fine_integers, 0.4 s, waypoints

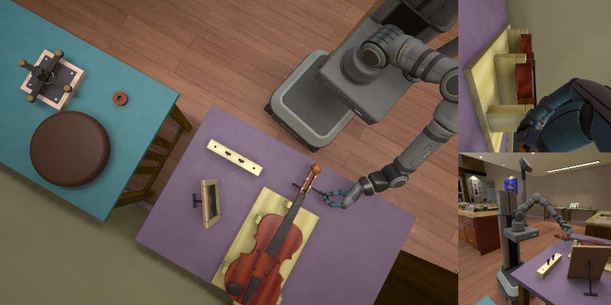R 505 212 93, 41 -63 -66, 90 21 37, 1, tips 13 33 104, 18 45 105, 8 47 105. Base. Camera 679 -84 1108, -6 -5 -100, -67 74 0
50472,21213,9309,15697,16819,-2452,76,1301,3262,10401,1797,4528,10540,783,4668,10467,0,0,0

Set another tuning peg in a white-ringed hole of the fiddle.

50710,20147,9232,15665,16955,-2285,0,1908,6675,8389,1566,2055,9130,438,3383,9772,-3,19,3
